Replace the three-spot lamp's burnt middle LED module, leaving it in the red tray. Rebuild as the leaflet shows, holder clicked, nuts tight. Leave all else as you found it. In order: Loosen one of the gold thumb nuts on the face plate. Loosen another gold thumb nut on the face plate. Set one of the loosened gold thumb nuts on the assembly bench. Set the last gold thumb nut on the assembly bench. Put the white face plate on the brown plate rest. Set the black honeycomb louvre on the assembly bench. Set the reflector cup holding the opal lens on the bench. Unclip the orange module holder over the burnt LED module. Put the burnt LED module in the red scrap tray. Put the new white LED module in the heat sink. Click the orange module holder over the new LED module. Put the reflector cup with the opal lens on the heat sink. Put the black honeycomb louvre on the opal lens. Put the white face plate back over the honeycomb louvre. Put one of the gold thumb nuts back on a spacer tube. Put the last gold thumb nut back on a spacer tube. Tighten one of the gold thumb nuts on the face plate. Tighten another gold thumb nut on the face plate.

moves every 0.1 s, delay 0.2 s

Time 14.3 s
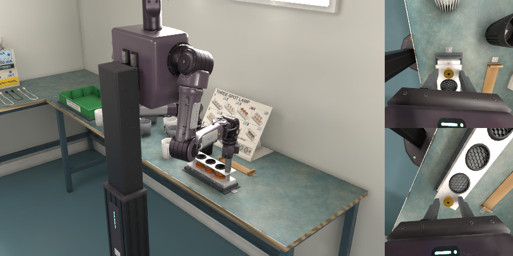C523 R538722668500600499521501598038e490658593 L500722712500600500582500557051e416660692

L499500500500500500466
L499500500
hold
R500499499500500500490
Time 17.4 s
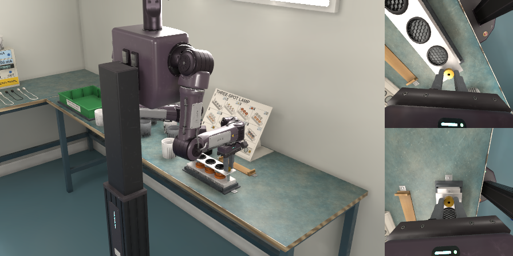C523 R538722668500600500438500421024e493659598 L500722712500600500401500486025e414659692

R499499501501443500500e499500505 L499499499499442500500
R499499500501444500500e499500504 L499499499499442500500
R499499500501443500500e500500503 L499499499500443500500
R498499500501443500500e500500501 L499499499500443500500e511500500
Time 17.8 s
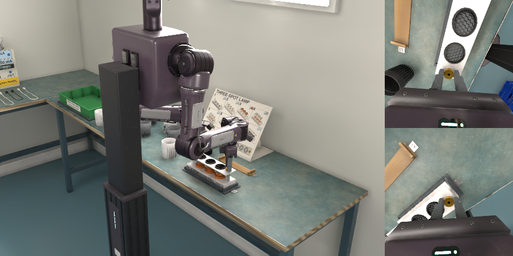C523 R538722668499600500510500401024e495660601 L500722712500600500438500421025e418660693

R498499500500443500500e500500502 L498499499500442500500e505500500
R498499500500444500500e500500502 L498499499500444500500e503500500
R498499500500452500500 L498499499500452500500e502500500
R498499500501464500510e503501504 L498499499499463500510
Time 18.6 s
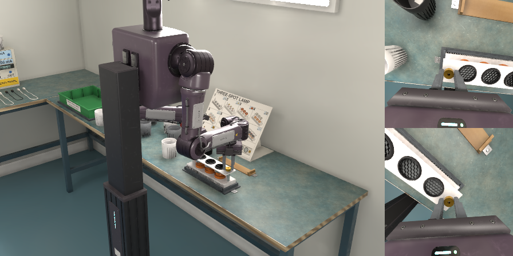C523 R538722669500600499600500495030e496660602 L500722712500600500569500428025e424661693

R499500499500525500500 L499499500500526500500
R500500500500547500500 L500499500500547500500
R499499500500557500500 L499500500500557500500
R498499500500558500500 L499499500500558500500
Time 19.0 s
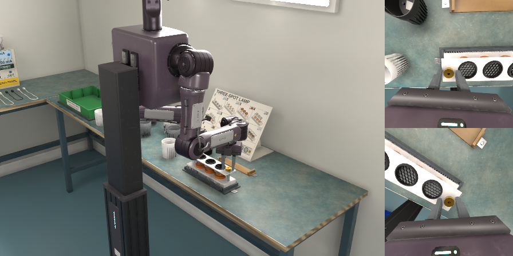C523 R538722668499600499595500469032e495660602 L500722712500600500547500412033e422661693

R499499500500558500500 L499499500500558499500
R499500499500558499500 L499499499499558499500
R499500499500558499500 L499500499500558500500
R500499499500558499500 L499499499500558500500
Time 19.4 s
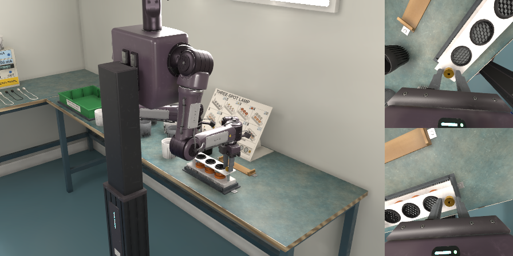C523 R538722669498600500536501407032e490660599 L500722712500600500461500408033e417660694

R499499500500558500500 L499499500500558500500
R499499500500558500500 L499500500499558499500
R499500500500558500500 L499500500499558499500
R499500499499558500500 L500499499500558500500
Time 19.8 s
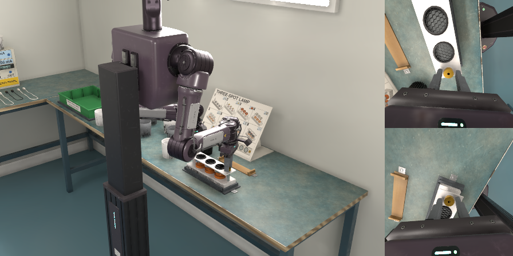C523 R538722669499600501460500408032e488659595 L500722712499600501408500462033e413660693

R500499499499558500500 L500499499500558500500
R500499499499557499500 L499500500500557500500
R500499499500557499500 L499500499500557500500
R500499500500558500500 L499499499500558500500
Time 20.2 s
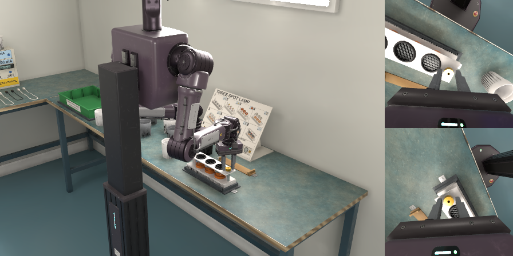C523 R538722669499600501401499485032e488658593 L500722712500600500418500557033e412659692

R499500500500558500500 L499499499500558500500
R499500499499558500500 L499500499500558500500
R499500499499558500500e508502510 L500500500500558500500e513501502
R499499500500558500500 L500499500500558500500
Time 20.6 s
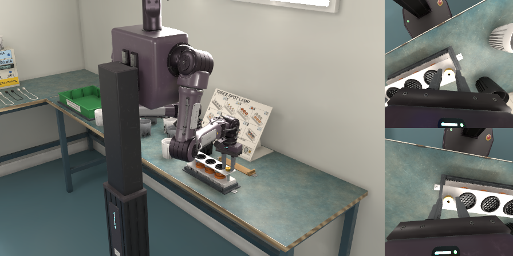C523 R538722669500600500426500567032e489659593 L500722712500600500493500600033e413659692

R499499500500558500500 L499499500500558500500
R499500499499557500500 L499499499499557500500
R499499498499558500500 L499500499500557501500
R499499499500558500500 L500500499500558500500
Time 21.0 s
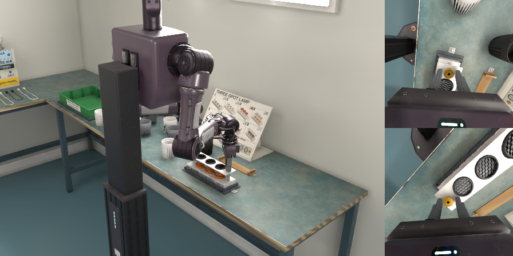C523 R538722669500600500505500600032e492659598 L500722712500600500573500568033e417660694

R500500500500558500500e503501507 L499500500500558500500e507500502
R499500499499558500500e503500500 L499499500500558500500e501500498
R499499498499558500500e502500500 L498499498500558500500e500500498
R499499499500558500500e499500502 L499499498500558500500e500500500
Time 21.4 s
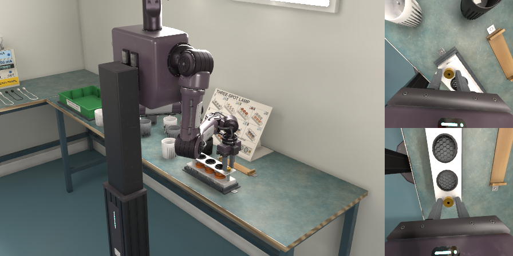C523 R538722669499600500574501567032e494660602 L500722712500600500600500498033e422661696

R499500500500558499500e499500502 L500500499500558500500e501500500
R499499500500558499500e500500502 L500500500500558500500e501500500
R500499500500558500500e499500501 L499499500500559500500e501500501
R500499500500556500484e499500502 L499499499500556500484e502500501
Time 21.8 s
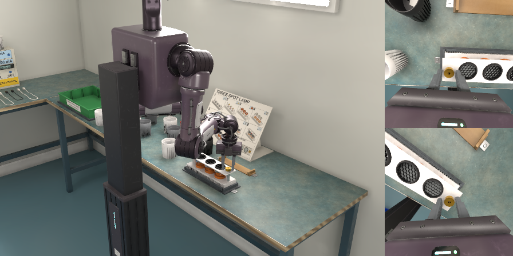C523 R537722668499600499597500474032e494660602 L500722712500600500552500415033e421660695

R499500499500545500500 L499499499500545500500e502500501
R499500499500531500500e499500503 L499500499500531500500
R499499499500516500500 L499500500500516500500
hold
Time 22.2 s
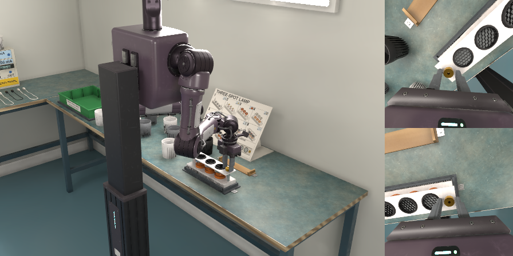C523 R538722669499600500553501416032e493660603 L500722712499600500480500402033e422660695

hold
hold
hold
R499499500500486500490 L499500498500486500500
R499499500500470500500 L499500498500470500500
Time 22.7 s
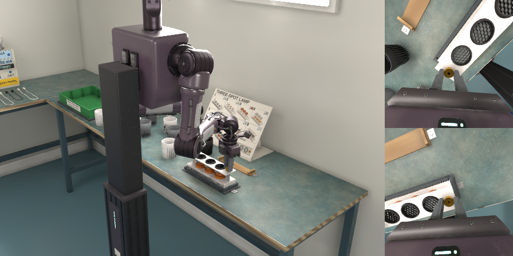C523 R538722668499600500546500411024e493660603 L500722712499600500472500404025e422660696

R499499500500457500500 L499500498500457500500
R499499500500448500500 L500500498500449500500
R498499500501445500500 L500500498500445500500
R498499500501444500500 L500499498500443499500
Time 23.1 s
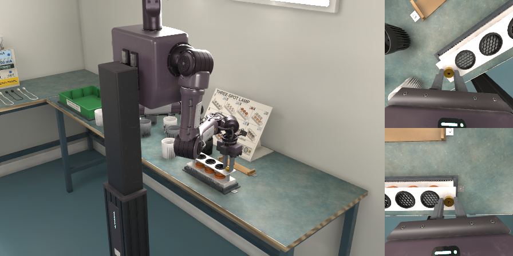C523 R538722668499600500577500436024e493660600 L500722712499600500511500401025e420660694

R498499500500444500500 L500499498500443499500
R498499500500445500500 L500499498500444500500
R498499500500445500500 L500499498500444500500
R498499500500444501500 L500499499500443500500
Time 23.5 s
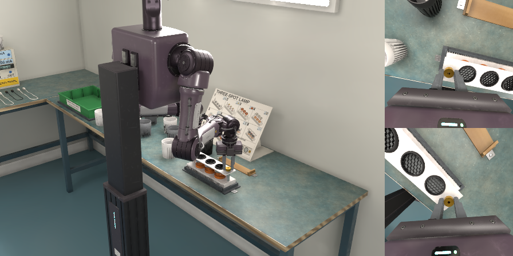C523 R538722668500600499599500516024e491659595 L500722712500600500582500442025e416660692

R498499500500444501500 L500499499500443500500
R498499500500444500500 L500499499500444500500
R499499500500444500500 L500499499500444500500
R499499500500445500500 L499499499500443499500
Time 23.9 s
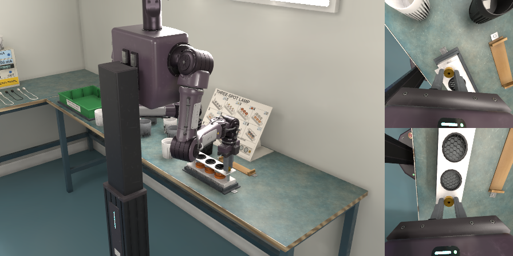C523 R538722668500600499562500578024e490658593 L500722712500600500599500513025e413659692

R499499500500445501500 L499499499500443499500
R499499500500445501500 L499499499500444500500
R499499500500444500500 L499499499500444500500
R499499500501444500500 L499499499500443500500
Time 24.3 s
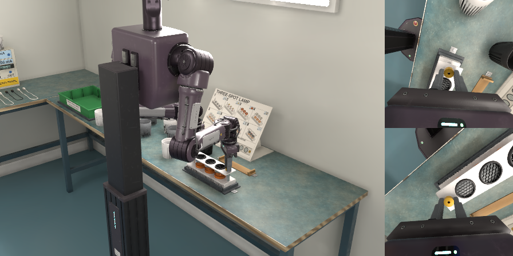C523 R538722668500600500471500596024e489658592 L500722712500600500546500589025e412659692

R499499500501445500500 L499499499500443500500
R499499500501445500500 L498499499500444500500e510502502
R499499500501445500500e506503511 L498499499500444500500
R499499500501445500500 L498499499500443500500
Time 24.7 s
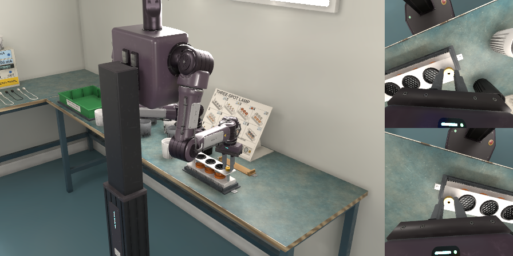C523 R538722668500600500409500541024e489658594 L500722712500600500464500593025e413659692

R499499500500444500500 L498499499500443500500
R499499500500444500500 L498499499500443500500
R499499500500445500500 L498499499499444500500
R499499500501445500500e505501508 L498499498499444500500e511501499
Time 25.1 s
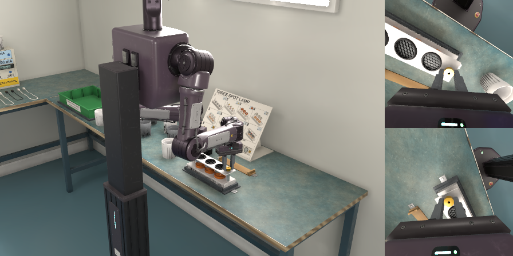C523 R538722668500600501409500459024e492659598 L500722713500600501406500534025e418660693

R499499500501445500500e501501505 L498499498500444500500e505500500
R499499500500444500500e500500503 L498499498500444500500e502500501
R499499500500444500500e500500502 L498499498500444500500e501500501
R499499500501445500500e500501502 L498499498500444500500e500500501
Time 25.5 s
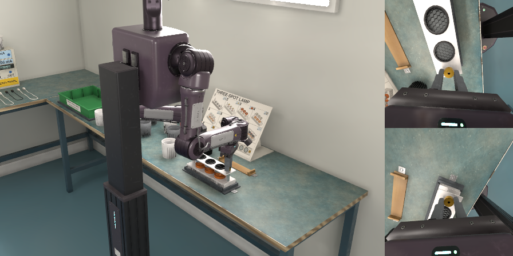C523 R538722668499600501471500404024e494660601 L500722713500600500413500452025e422660693

R499499500501445500500e500501502 L498499498500443500500e500501501
R499499500501444500500e500501501 L498499498500444500500e500501501
R499499500501444500500e500500501 L498499498500444500500e500500501
R498499500501446500500e501500501 L499499498500445500500e502500501
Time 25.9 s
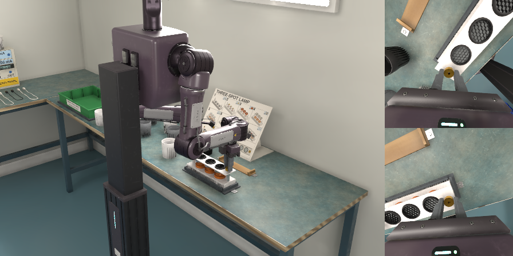C523 R538722668499600500552500415024e494660601 L499722712500600500479500402025e422660694

R499499500501454500500 L499499498500453500500
R499499500501464501510e501500504 L499499498500464500510e503500501
R499499500500480501509 L498499499500480500508
L498499499
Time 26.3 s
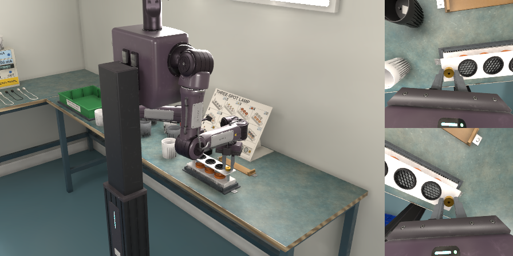C523 R538722668500600499597500478024e495660602 L500722712500600500555500416025e423660693

hold
R498499500501505500500 L498499499500505500500
R498500500500525500500 L499499500500525500500
R499500499500547500500 L499499500500547500500
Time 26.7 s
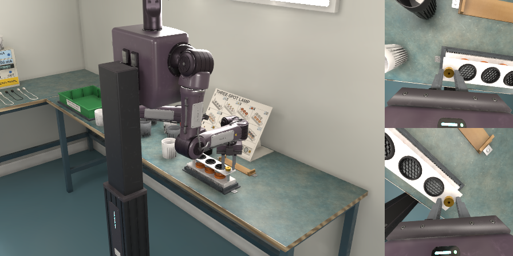C523 R538722669499600499600501495034e494660602 L500722712500600500569500427033e422660693

R499500499500557500500 L499499500500557500500
R499499500500558500500 L499500500500558500500
R499499500500558500500 L499500500500558500500
R499500500500558499500 L499499500500558499500
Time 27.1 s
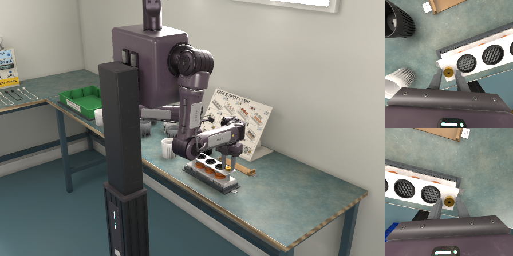C523 R537722668499600500580501440033e492660599 L499722712499600500516500401033e418660694

R499500499499558499500 L500499500499558499500
R500499498499557500500 L500500499499558500500
R500499499500558500500 L500499499500558500500
R499499500500558499500 L499499499500557499500
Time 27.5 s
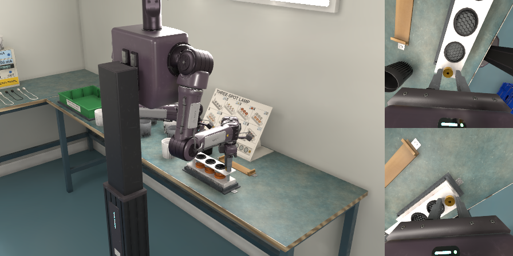C523 R537722669499600500503500400033e489659596 L499722712500600500433500426033e414659693

R499500500500558499500 L499500500500558499500
R499500499500558500500 L499500499500558500500
R500499499500558500500 L499499499500558500500
R500499500500558500500 L500499500500558500500
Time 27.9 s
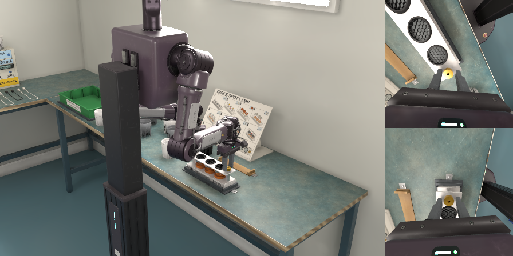C523 R537722669500600501424500435033e488658593 L500722712500600500400500505033e412659692

R500499500499557500500 L500500500500558500500
R499500500499557500500 L500500500500557500500
R499500499500558500500 L499500499500558500500
R499499499500558500500 L499499499500558500500
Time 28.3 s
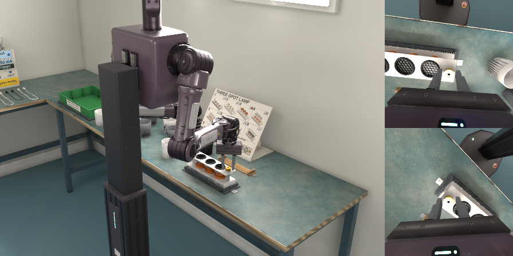C523 R538722669500600501402500517033e489658593 L500722712500600500441500581033e412659692

R499499499500558500500e508503510 L499499499500558500500
R500500499500558500500 L500500500500558500500
R499500500499558500500 L500500500500558501500e517503503
R499499500499558500500 L499500500500558501500
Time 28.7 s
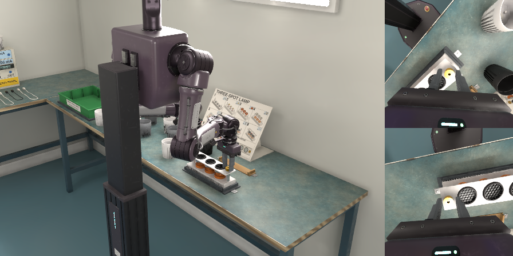C523 R538722668500600500452500587033e491659595 L499722712500600500526500597033e414659692

R500499499500558500500 L500499500500558500500
R499500499500558500500e503501509 L500499499499558500500
R499499499499558500500e503500504 L499499499500557500500e507500501
R499499498499558500500e503500502 L499499499500558500500e499499500
